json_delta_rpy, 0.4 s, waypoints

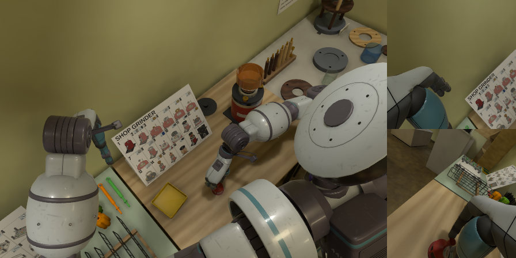R 373 159 81, 0 0 -100, -26 96 0, 6, tips 21 39 153, 23 78 155, 9 54 93. L 517 480 509, 0 0 -100, -100 0 0, 119, tips 21 14 152, 30 -130 154, 6 -130 154. Base. Camera -4 361 1208, 51 -18 -85, -45 -89 -9

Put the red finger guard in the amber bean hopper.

{"right": {"position": {"x": 0.0, "y": 0.1, "z": 0.0}, "grip": 0.00, "thumb": {"thumb_x": 1.1, "thumb_y": 5.9, "thumb_z": -0.8}, "index": {"index_x": 1.2, "index_y": -6.6, "index_z": -0.6}, "middle": {"middle_x": 0.0, "middle_y": 0.0, "middle_z": -1.0}}, "base": {"forward": 0.0, "left": 0.1, "turn_left": 0.0}}
